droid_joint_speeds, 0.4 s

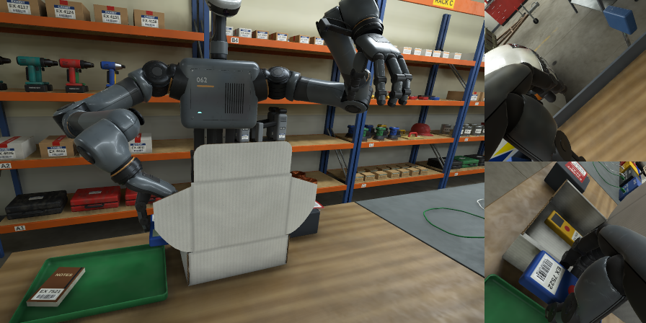R joints 30 58 -32 105 95 -75 -62, 522 -189 116, 7 1 -100, -12 99 0, 41, tips 17 18 124, 26 75 125, 6 75 125, -15 75 121. L joints 49 66 -17 118 65 -98 46, 574 258 418, 0 0 -100, -100 0 0, 96, tips 17 13 122, 29 -106 123, 6 -107 125, -18 -107 121. Torso joints 740. Base. Camera 1087 -128 439, -93 21 -29, 21 98 4

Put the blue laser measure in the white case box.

[0.21, -0.35, -0.32, 0.18, -0.39, 0.10, 0.52, 0.72, 0.000, 0.000, 0.000, 0.000, 0.000, 0.000, 0.000, 0.000, 0.000, 0.000, 0.000, 0.000, 0.00, 0.00, 0.00, 0.00, 0.00, 0.00, 0.00, 0.00, 0.000, 0.000, 0.000, 0.000, 0.000, 0.000, 0.000, 0.000, 0.000, 0.000, 0.000, 0.000, 0.000, 0.000, 0.000, 0.000]
